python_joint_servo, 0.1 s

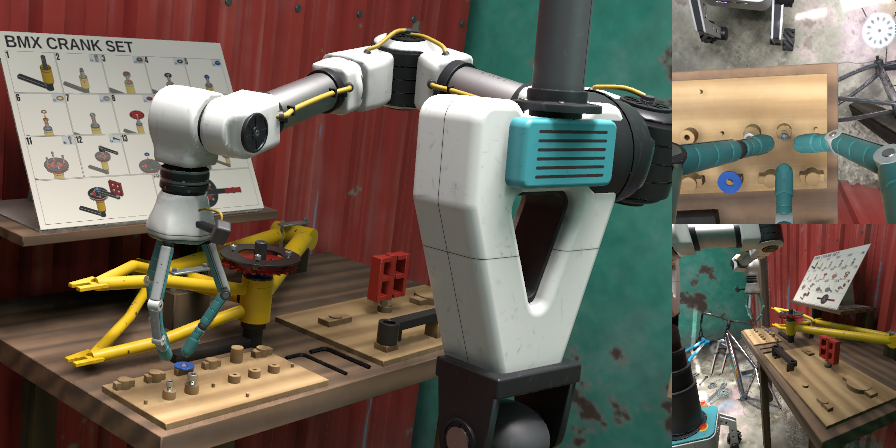R joints 102 0 -100 112 94 -78 45, 396 187 78, 0 -1 -100, 41 91 -1, 19, tips 0 -16 199, 14 8 199, -14 8 199. Torso joints 306. Base. Camera -675 800 531, 76 -61 -22, -60 -79 11
arm.servo_j([1.780, 0.002, -1.742, 1.954, 1.638, -1.369, 0.790])
arm.gripper.move(0.019)
arm.move_thumb(0.000, -0.016, 0.199)
arm.move_index(0.014, 0.008, 0.199)
arm.move_middle(-0.014, 0.008, 0.199)
torso.move(0.306)
base.move(0.000, 0.000, 0.000)

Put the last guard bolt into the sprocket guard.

arm.servo_j([1.775, 0.003, -1.747, 1.955, 1.630, -1.365, 0.793])
arm.gripper.move(0.020)
arm.move_index(0.014, 0.008, 0.200)
arm.move_middle(-0.014, 0.008, 0.200)
